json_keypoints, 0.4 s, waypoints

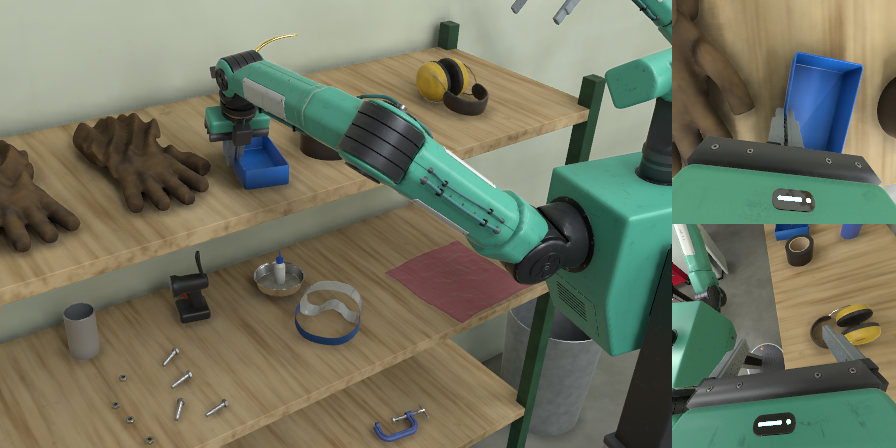R 522 -49 1627, -18 71 -68, 98 18 -7, 110. L 483 647 1408, 35 -1 -94, -5 -100 0, 2. Camera -849 1052 2085, 78 -37 -51, -41 -91 4
{"right": {"points": [543.7, -134.5, 1708.0, 458.7, -60.7, 1630.8, 586.3, -37.2, 1622.3]}, "left": {"points": [441.0, 648.4, 1521.0, 482.0, 635.8, 1408.4, 483.1, 658.1, 1408.5]}}

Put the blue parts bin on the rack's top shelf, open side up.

{"right": {"points": [543.8, -134.2, 1707.8, 458.9, -60.4, 1630.6, 586.5, -36.9, 1622.2]}, "left": {"points": [442.6, 647.7, 1520.0, 482.1, 624.4, 1407.0, 484.2, 668.6, 1407.3]}}
